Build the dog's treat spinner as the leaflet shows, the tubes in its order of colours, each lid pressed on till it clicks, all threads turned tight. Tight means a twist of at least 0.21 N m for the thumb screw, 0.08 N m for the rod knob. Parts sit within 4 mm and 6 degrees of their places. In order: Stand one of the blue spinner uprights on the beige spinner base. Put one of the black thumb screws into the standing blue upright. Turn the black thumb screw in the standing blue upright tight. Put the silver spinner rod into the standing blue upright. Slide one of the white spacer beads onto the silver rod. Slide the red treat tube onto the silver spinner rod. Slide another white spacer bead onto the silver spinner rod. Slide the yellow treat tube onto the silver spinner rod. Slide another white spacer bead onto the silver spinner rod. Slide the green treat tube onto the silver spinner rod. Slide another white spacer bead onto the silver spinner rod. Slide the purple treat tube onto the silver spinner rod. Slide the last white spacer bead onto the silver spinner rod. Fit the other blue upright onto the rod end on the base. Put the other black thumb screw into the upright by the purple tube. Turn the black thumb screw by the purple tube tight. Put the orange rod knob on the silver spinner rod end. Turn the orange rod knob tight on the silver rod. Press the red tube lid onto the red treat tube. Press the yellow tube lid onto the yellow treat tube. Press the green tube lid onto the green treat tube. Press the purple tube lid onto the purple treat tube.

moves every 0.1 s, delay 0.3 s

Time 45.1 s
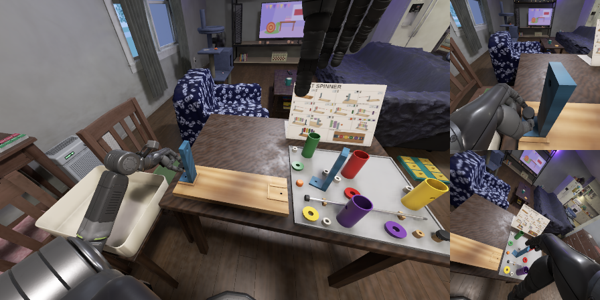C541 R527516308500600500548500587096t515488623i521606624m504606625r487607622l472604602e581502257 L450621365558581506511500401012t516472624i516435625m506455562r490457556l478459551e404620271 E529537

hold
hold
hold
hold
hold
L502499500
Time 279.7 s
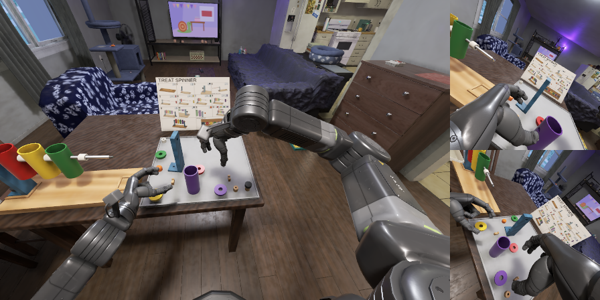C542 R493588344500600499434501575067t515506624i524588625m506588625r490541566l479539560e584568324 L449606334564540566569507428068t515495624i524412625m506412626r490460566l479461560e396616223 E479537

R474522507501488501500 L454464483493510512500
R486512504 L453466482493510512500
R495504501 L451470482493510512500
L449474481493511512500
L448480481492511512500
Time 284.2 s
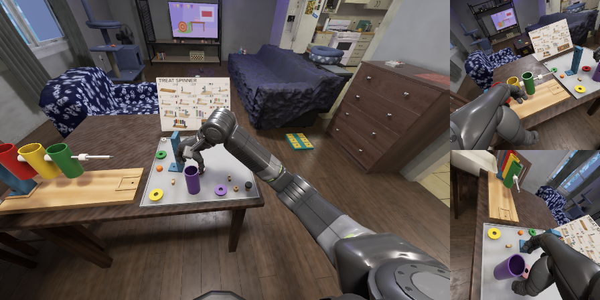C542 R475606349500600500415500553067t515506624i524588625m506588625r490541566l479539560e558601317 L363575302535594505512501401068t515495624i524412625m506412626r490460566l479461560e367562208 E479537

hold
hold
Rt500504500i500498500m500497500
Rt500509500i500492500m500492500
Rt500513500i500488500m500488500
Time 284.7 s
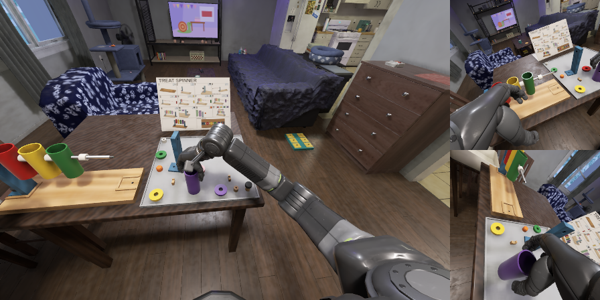C542 R474616349500600500415500553067t515506624i524588625m506588625r490541566l479539560e560605314 L363575302535594505512501401068t515495624i524412625m506412626r490460566l479461560e367562208 E479537

Rt500512500i500488500m500488500
Rt500501500i500499500m500499500
Rt501508499i499498500m500497499r500500498l500500499
Rt501516497i499495499m500494498r500500497l501500497
Rt501519496i499491498m500491497
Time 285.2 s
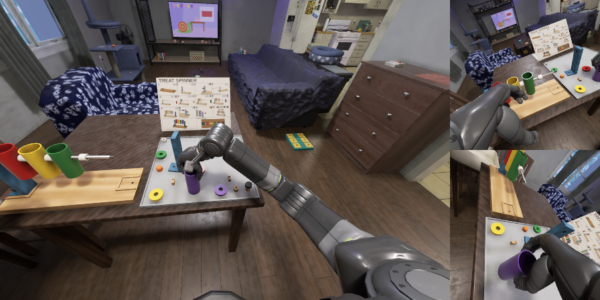C542 R474616349500600500415500553047t515515625i524577626m506578626r490541566l479539560e560605314 L363575302535594505512501401068t515495624i524412625m506412626r490460566l479461560e367562208 E479537

Rr500500497l501501497
Rt501519496i499488498m500488497r500500497
Ri499489499l500500498
Rr500500497l500500498
hold
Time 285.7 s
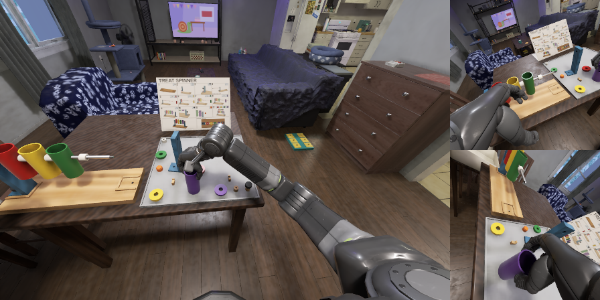C542 R474616349500600500415500553045t515517624i524578625m506578625r490541562l479540556e560605314 L363575302535594505512501401068t515495624i524412625m506412626r490460566l479461560e367562208 E479537

Rr500501497l500501498
R501492500
R501480500t501520496r500501498l500501498
R501465499
R502454497
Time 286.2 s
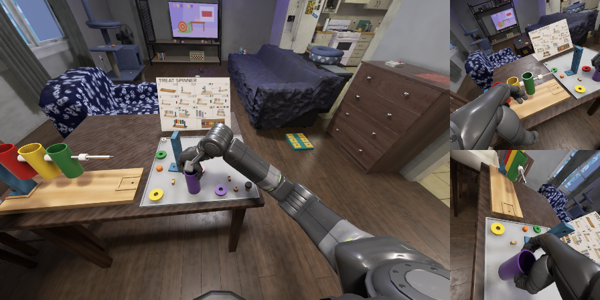C542 R474616349500600500415500553045t515517624i524577625m506577625r490541558l479541553e560605314 L363575302535594505512501401068t515495624i524412625m506412626r490460566l479461560e367562208 E479537

R505452488r499501499
R510458476
R514470467
R515480467e507493504 L502498499
R511489475e510492505
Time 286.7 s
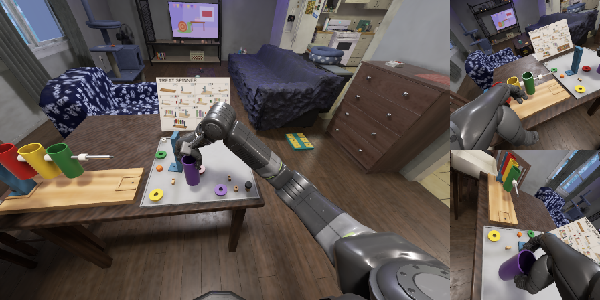C542 R475598346500600500415500553045t515517624i524577625m506577625r490542557l478542551e556598319 L363575302535594505512501401068t515495624i524412625m506412626r490460566l479461560e367562208 E479537

R506495488e507493504
hold
R501499500500500500500
hold
hold
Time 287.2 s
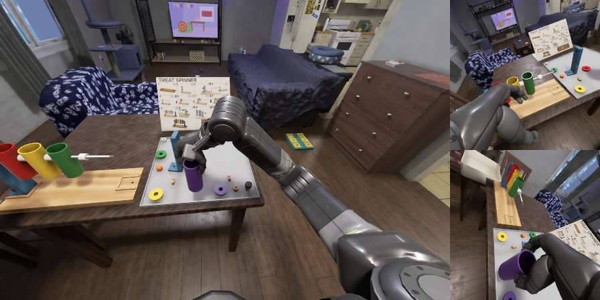C542 R479591335500600501415500553045t515517624i524577625m506577625r490542556l478542551e559594321 L363575302535594505512501401068t515495624i524412625m506412626r490460566l479461560e367562208 E479537

B502504501
B504511504
B507520507
B511528510
B514535512
B516541514
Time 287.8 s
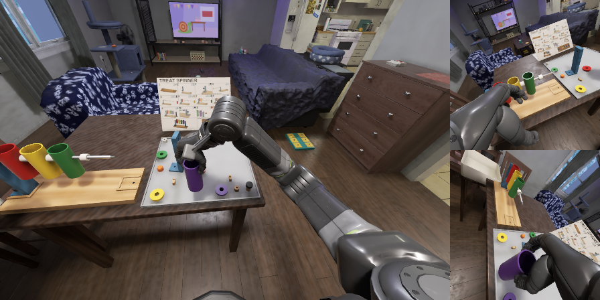C542 R479591335500600501415499553045t515517624i524577625m506577625r490542556l478542551e558594321 L362574302534594505512501401068t515495624i524412625m506412626r490460566l479461560e366562208 E479537

B518548516
B520553518
B521558520
B522561522
B523563522
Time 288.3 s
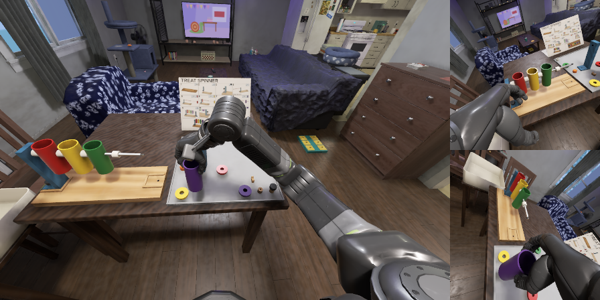C542 R479591335500600501415500553045t515517624i524577625m506577625r490542556l478542551e559594321 L363575302535594504512500401068t515495624i524412625m506412626r490460566l479461560e366562208 E479537

B524565523
B525565523
B524564522
B523563521
B522560521
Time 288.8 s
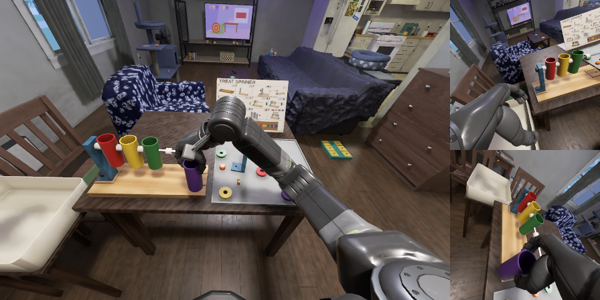C542 R479591335500600501415500553045t515517624i524577625m506577625r490542556l478542551e559594321 L363575302535594505512501401068t515495624i524412625m506412626r490460566l479461560e367562208 E479537

B521555520
B520551518
B517545515
B514539513
B512532511
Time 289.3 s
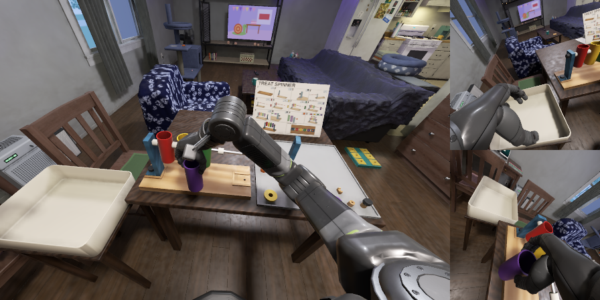C542 R480591335500600501415500553045t515517624i524577625m506577625r490542556l478542551e560594321 L363575302535594505512501401068t515495624i524412625m506412626r490460566l479461560e367562208 E479537

B509524509
B506516506
B503507502
hold
hold
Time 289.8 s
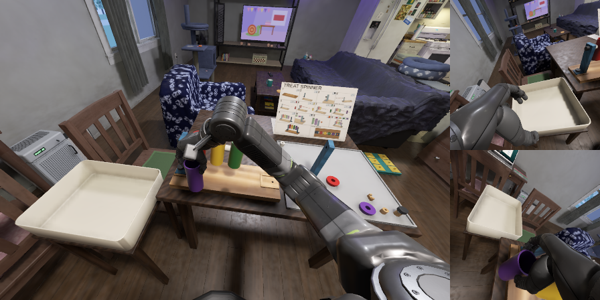C542 R480591335500600501415500553045t515517624i524577625m506577625r490542556l478542551e561594321 L364575302535594505512501401068t515495624i524412625m506412626r490460566l479461560e368562208 E479537

R501499499
hold
hold
hold
hold
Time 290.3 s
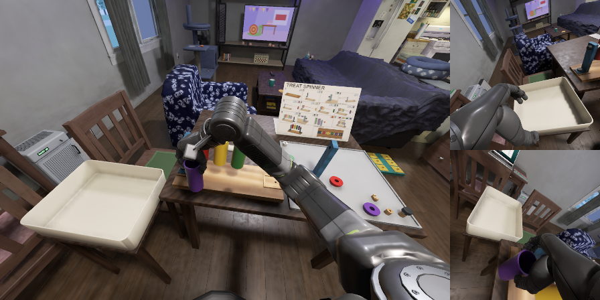C542 R479591335500600501415499553045t515517624i524577625m506577625r490542556l478542551e559594321 L363575302534594505512501401068t515495624i524412625m506412626r490460566l479461560e366562208 E479537

hold
hold
Rt500520496m500490498r500501499l500500499
hold
R502489500e502488506
